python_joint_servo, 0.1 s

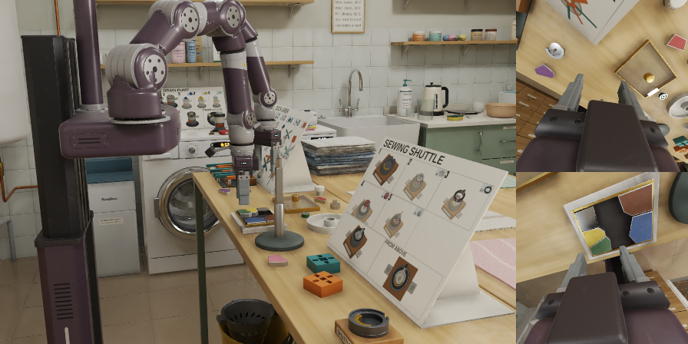R joints -44 49 24 98 -2 10 48, 321 61 71, 0 -1 -100, -5 -100 1, 63. L joints 13 39 31 91 0 18 21, 433 279 108, 0 0 -100, 57 -82 0, 66. Torso joints 874. Base. Camera 109 -1363 461, 17 96 -22, 98 -18 -2
right.servo_j([-0.766, 0.852, 0.414, 1.707, -0.027, 0.175, 0.841])
right.gripper.move(0.063)
left.servo_j([0.233, 0.688, 0.548, 1.585, -0.005, 0.317, 0.373])
left.gripper.move(0.066)
torso.move(0.874)
base.move(0.000, 0.000, 0.000)

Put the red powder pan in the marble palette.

right.servo_j([-0.728, 0.690, 0.416, 1.842, -0.028, 0.200, 0.698])
right.gripper.move(0.064)
left.servo_j([0.191, 0.736, 0.512, 1.517, -0.005, 0.373, 0.407])
